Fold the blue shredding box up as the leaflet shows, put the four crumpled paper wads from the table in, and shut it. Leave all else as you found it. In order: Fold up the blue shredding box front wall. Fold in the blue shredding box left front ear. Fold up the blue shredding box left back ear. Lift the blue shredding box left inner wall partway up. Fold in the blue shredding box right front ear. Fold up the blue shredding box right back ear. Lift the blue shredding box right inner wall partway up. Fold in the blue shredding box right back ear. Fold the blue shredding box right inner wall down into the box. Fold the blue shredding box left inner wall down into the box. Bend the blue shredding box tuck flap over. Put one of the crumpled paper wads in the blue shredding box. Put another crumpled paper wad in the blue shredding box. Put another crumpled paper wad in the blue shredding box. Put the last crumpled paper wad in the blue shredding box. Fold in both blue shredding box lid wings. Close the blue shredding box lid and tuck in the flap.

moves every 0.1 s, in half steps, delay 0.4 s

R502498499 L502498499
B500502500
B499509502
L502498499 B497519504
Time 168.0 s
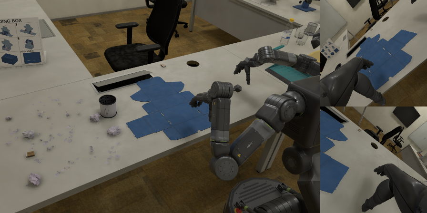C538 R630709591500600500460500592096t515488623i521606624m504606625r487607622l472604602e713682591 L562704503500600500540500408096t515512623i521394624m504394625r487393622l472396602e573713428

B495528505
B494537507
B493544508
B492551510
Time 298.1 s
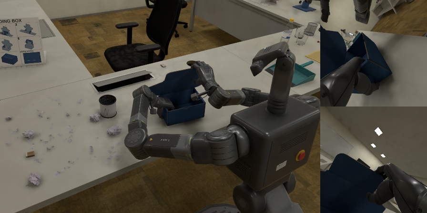C538 R551675539474550582484414548047t515516624i521578625m504578625r488578621l473580609e625703533 L520737531511598519406517469025t515471624i521431626m504431626r487431621l472429609e490699442

Lt500499500
Lt501500500
R503496501 Lt500501500
hold
Lt500501500
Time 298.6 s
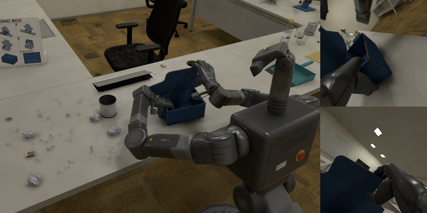C538 R551674539473550582485413548047t515516624i521578625m504578625r488578621l473580609e624704533 L520737531511598519406517469026t516472624i521431626m504431626r487431621l472429609e490699442

hold
Lt499501500
L501500502499500503500
L502498508498504508500
L503498510497504514500
L502498508496502516500
L502498503495498515500
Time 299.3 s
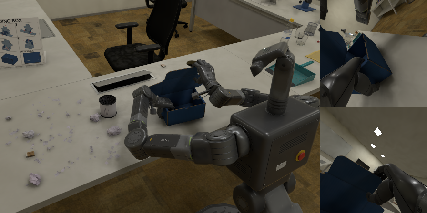C538 R551674539473550582485413548047t515516624i521578625m504578625r488578621l473580609e624704533 L520737531512598518406517469028t516474624i521431626m504431626r487431621l472429609e490699442

R503498498 L503500501495498515500
L503504498496498512500e499486505
L503508498
L502508499
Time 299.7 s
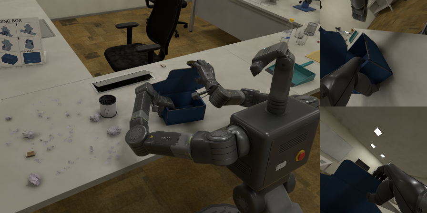C538 R551674539473550582485413548047t515516624i521578625m504578625r488578621l473580609e624704533 L520737532504599516405508470029t515475624i521431626m504431626r487431621l472429609e490697445

hold
hold
R489492502486504497500t500502500i500498500m500498500r500498500l500497500 L503512501
R478484502474508492500t500505500i500495500m500495500r500495500l500495500 L504516500
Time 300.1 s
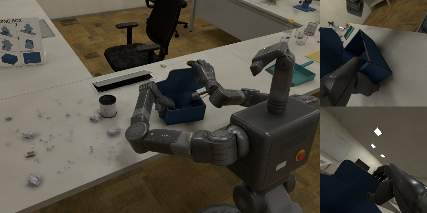C538 R551674539473550582485413548047t515516624i521578625m504578625r488578621l473580609e624703533 L520738532496599513405500469028t515475624i521432625m504431626r487431621l472429609e490695446

R480482503468506489500l500495500
R491488505468502489500t500504500i500495500m500495500r500495500l500495500e453512465 L502516499i500497501
R500490507467500492500t500503500i500495500m500495500r500495500l500495500e452534447
R501492509470500493500t500503500m500495500r500495500l500495500e447538436 Li500496502
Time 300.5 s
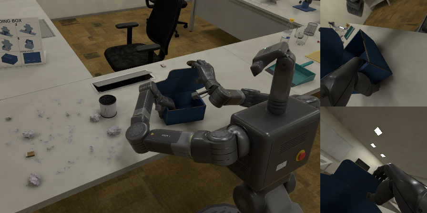C538 R551674539475553581484415551047t515516624i521578625m504578625r488578621l473579609e622703532 L520738533496599513405501469028t515475624i521433625m504431626r487431621l472429609e490695446

R501492509471500492500t500503500i500496500m500495500r500495500l500495500e446526434
R499494510474500492500t500504500i500496500m500495500r500495500l500495500e448514438 Li500495502
R499492510477500493500i500496500m500495500r500495500l500495500e453504446 Li500494502
R501494509481500495500t500504500i500496500m500495500r500495500l500495500e461498458 Lt501499500i501494501
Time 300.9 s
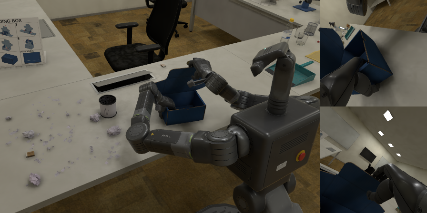C538 R548672540481572566480431570035t515521624i521571625m504571625r488572621l473572609e611705524 L520738533497599513405501469028t515476624i521434624m504431626r487431621l472429609e490695446

R501496509487500498500t500504500i500495500m500495500r500495500l500495500e477496477 Li501493502
R501498509495502499500t500504500i500495500m500495500r500495500l500495500e489494490 Lt501498501
R501496506t500504500i500495500m500495500r500495500l500495500e497494499 Li500492502
R500494504500500500500t500504500i500495500m500495500r500495500l500495500e499494505 Lt500498500
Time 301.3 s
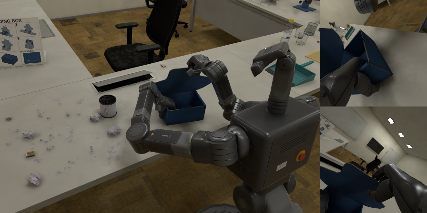C538 R547671541486585550476448582025t515525624i521566625m504565625r488565621l472566609e601708512 L520738533497599514405502469028t515476624i521434625m504431626r487431621l472429609e491695446

R500494504t500504500i500495500m500494500r500495500l500495500e501494509 Li500491501
R501494506t500504500i500495500m500494500r500495500l500495500e502494508
R501494506t500505500i500495500m500495500r500495500e501494506 Li500490501
Rt500505500i500495500e503496505
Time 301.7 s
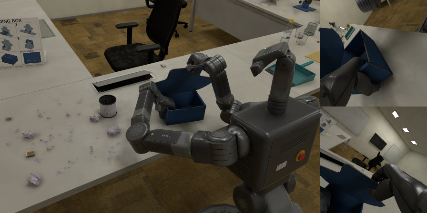C538 R547671542487588545476453585015t515529624i521560625m504559625r488559622l472560609e597707509 L520738533497599514405502469028t515476625i521434625m504431626r487431621l472429609e491695446

R502498503505500501500t500505500i500496500
R501500502512500504500t500503499i500498499m500498499r500496500l500496500e519508516 Lt500498499i500490502
R501502506518500506500t501509497i500496498m501496498r500498499e529510529
R500500512520500506500t502515494i499493496m501494497r500497498e536506536
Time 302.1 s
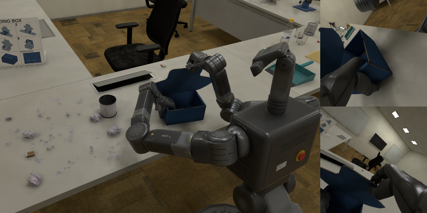C538 R547670543487588545476453585004t515535624i521554626m504552626r488553622l472554609e598706510 L520738533497599513405501469028t515475625i521433625m504431626r487431621l472429609e490695446

R497502518523500507500t502517493r501497498l501498499e540502539 Lt500499500i501490503
R496504521523500507500e544500541 Li501489503
R499506517523500507500t502516494i500495498m500496498r501498499l502497499e544500539
R499508514521500508500l502497499e541500533
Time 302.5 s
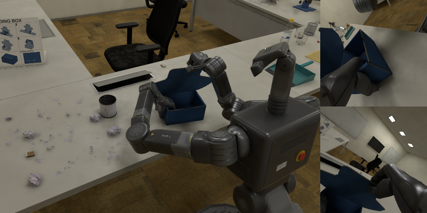C538 R547670544485584552477446581000t515536624i521551625m504551626r487550622l471551610e601707514 L520738533497599513405501469028t515475624i521433624m504431626r487431621l472429609e491695446

R499510514521502508500e538506524 Li501488502
R499514514521502508500e531514512
R498518513521502508500e529520506
R499520510520502509500e529520506 Li501487502
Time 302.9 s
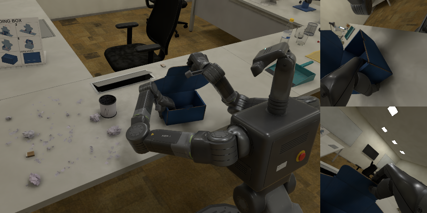C538 R546670548482574565479433571000t515537624i520550624m504550625r488551622l471553610e610707522 L520738533497599514405501469028t515475624i521433625m504431626r487431621l472429609e490695446

R500520512519502507500e528520504
R499522510519500507500e529520501
R500528507512500504500e523520500
R500530504 Li501486502
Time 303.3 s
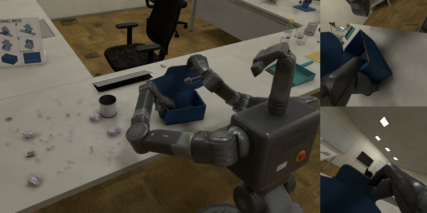C538 R545671550479561576482421559000t515537623i521551625m504550625r488551622l472554610e617709526 L520738533497599514405501469028t515475624i521433625m504431626r487431621l472429609e491695446

R502522503
hold
Li501486501
Li500485501
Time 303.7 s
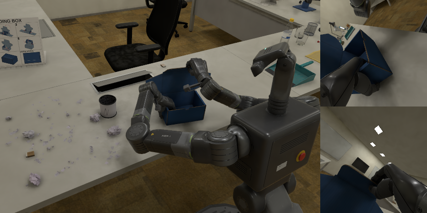C538 R545674551476550583485414548000t515538623i521551625m504551625r488551622l472552610e622712526 L520738533497599514405501469028t515475624i521433625m504431626r487431621l472429609e490695446

R502506503t501511496i500496498m500496498r500498499
R502512499t500504499i500499499m500499499r500499500l500499500
R504518495t500499500i500501500m500501500r500501500l500501500 Lt500501500
R505520492t500499500i500501500m500501500r500502500l500502500
R505522492t500498500i500502500m500502500r500502500l500503500
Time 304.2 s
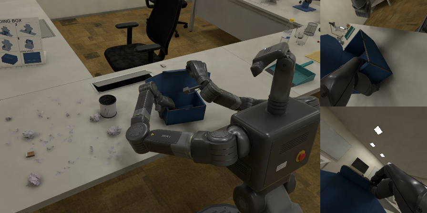C538 R545676551476550583485413548000t515538623i521551625m504551625r488551621l473550609e623713526 L520738533497599514405501469028t515474624i521432625m504431626r487431621l472429609e490695446

R505524492t500498500i500502500m500502500r500503500l500503500 Li501485502
R505520492t500494500i500507500m500507500r500507500l500508501
R505518492496500500500t500489501i500513501m500513500r500511500l500519500
R505518492489500497500t500484501i500517501m501514500r500514500l501523499
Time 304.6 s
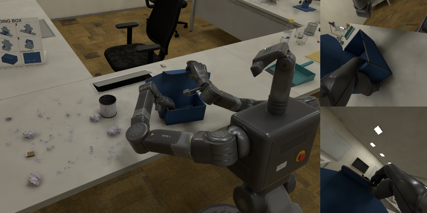C538 R545678550476550583486413548002t515536624i521553625m503553626r488552621l473551609e624715525 L520738533497599513405501469028t515475624i521432625m504431626r487431621l472429609e490695446

R504520495481500495500t500483501i500518501m501517500r500517500l501520499
R503520498478500495500t500490500m500513500r500514500l501510499e488500491 Li501485503
R503520498475500494500t500497500l500506500
R502518499474500492500m500503500l500504500
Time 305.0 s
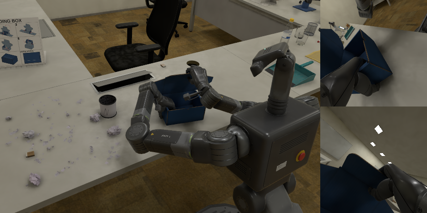C538 R546683548476551583485414549015t515530624i521560625m503560625r488559621l472561610e625718523 L520738533497599513405501469029t515475624i521432625m504431626r487431621l472429609e490695446

R501520502474500492500 Li501484502
R500524504471500492500
R500528507471500492500l499500500
R499530510476502491500i499495499m500495499l499499500
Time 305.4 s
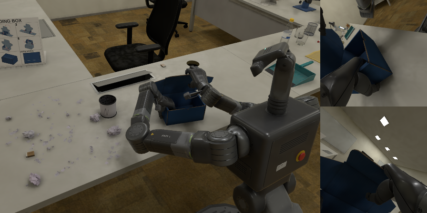C538 R546688547479564574482423561047t515515625i521577626m504577625r488577621l473581609e623718522 L520738533497599514405501469029t515475624i521432626m504431626r487431621l472429609e490695446

R501514509493502497500r500497500l500497500 Li501485501
R502500499509500504500
R504494495518498506500i500499500r500499500
R506490494520498506500
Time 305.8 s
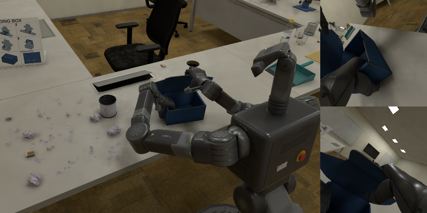C538 R546691545482577561478437574049t515516625i521580626m504580626r488580621l473583609e619718519 L520738532497599514405501469029t515475624i521432626m504431626r487431621l472429609e490695446

R504488495521500508500i501501501m500501501e518500510
R503488498521500508500
R502486499523500507500i500501500m500501500
R503486501523500507500 Li500485501
